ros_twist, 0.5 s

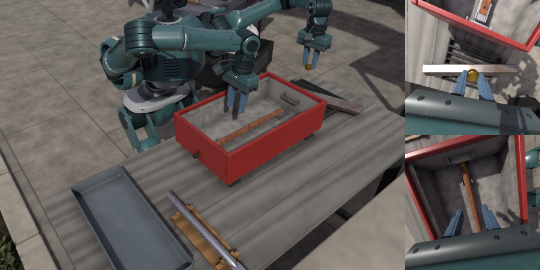R 404 -6 175, 0 -15 -99, -100 1 0, 42. L 387 374 190, -1 0 -100, -99 -12 1, 24. Base. Camera 1074 -653 799, -62 47 -62, 62 79 -2

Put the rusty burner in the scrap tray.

right_twist: {linear: {x: 0.008, y: -0.005, z: -0.147}, angular: {x: 0.26, y: 0.00, z: 0.01}}
right_gripper: {position: 0.042}
left_twist: {linear: {x: 0.000, y: 0.000, z: 0.000}, angular: {x: 0.00, y: 0.00, z: 0.00}}
left_gripper: {position: 0.000}
cmd_vel: {linear: {x: 0.000, y: 0.000}, angular: {z: 0.000}}
